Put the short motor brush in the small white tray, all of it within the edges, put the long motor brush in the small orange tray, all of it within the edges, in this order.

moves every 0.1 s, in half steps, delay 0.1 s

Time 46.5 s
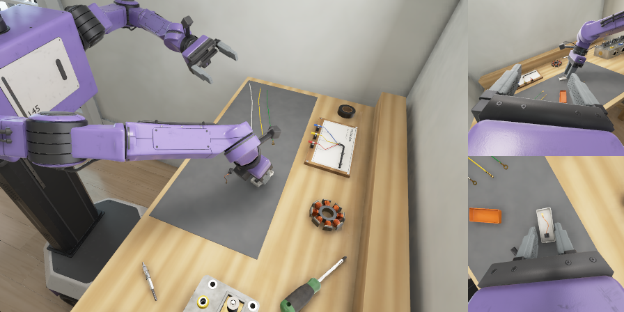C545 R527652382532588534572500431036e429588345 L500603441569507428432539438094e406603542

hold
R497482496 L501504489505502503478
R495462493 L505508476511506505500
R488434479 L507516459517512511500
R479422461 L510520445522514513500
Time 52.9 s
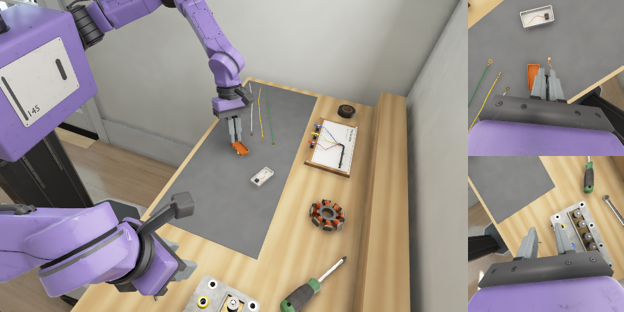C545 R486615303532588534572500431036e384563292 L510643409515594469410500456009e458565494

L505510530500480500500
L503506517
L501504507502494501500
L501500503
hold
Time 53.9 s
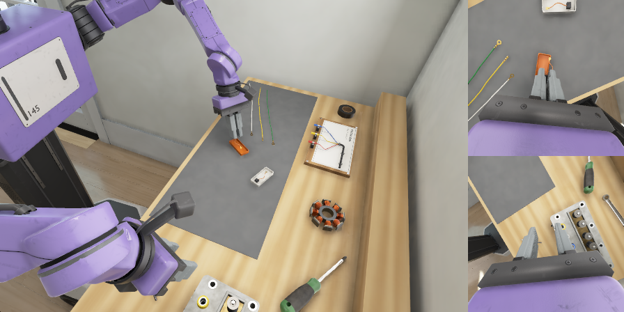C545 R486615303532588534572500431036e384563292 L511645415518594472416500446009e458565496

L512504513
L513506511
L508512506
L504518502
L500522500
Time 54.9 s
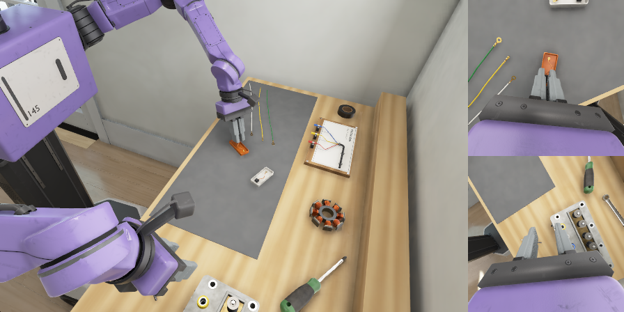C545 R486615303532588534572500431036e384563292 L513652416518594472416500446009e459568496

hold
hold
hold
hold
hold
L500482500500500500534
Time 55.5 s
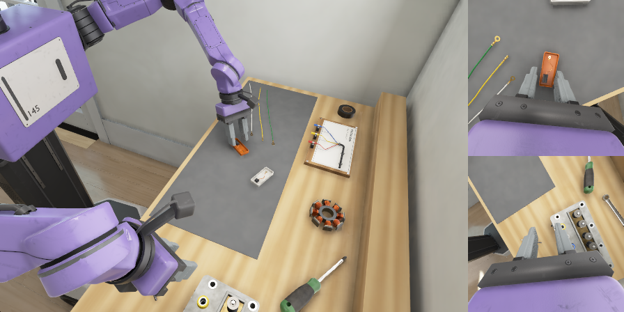C545 R486615303532588534572500431036e384563292 L513652417518594472416500446036e459568496

L499460502
L495430506
L492414512
L489422513
L492444512500500500500
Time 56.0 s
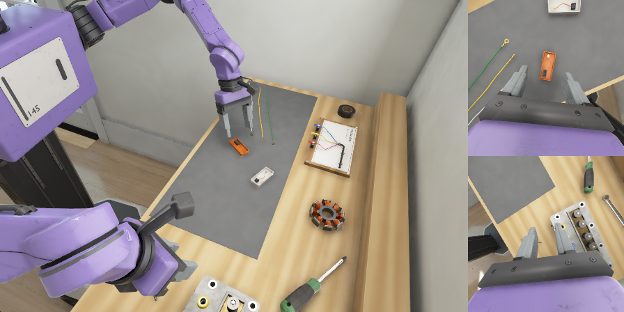C545 R486615303532588534572500431036e384563292 L512639418518594472416500446070e455563500

L495472506
hold
hold
hold
hold
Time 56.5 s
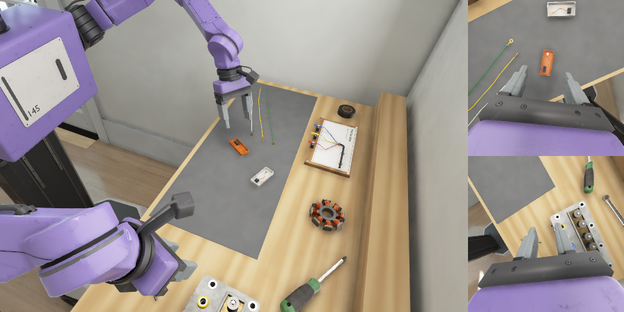C545 R486615303532588534572500431036e384563292 L511635419518594472416500446070e454562501

hold
hold
hold
hold
hold
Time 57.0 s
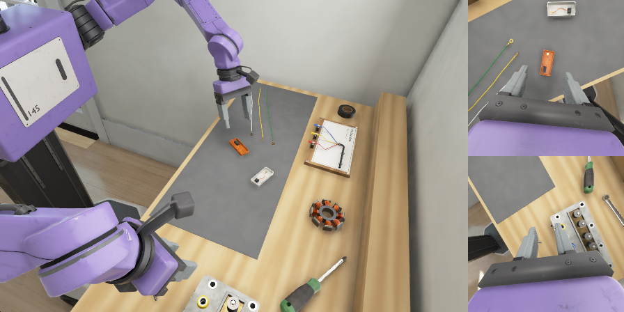C545 R486615303532588534572500431036e384563292 L511635419518594472416500446070e454562501

hold
hold
hold
hold
hold
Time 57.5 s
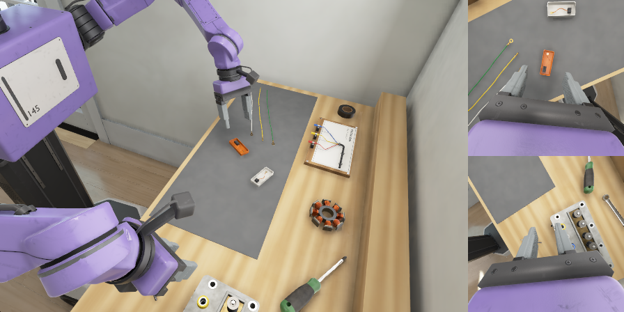C545 R486615303532588534572500431036e384563292 L511635419518594472416500446070e454562501

done
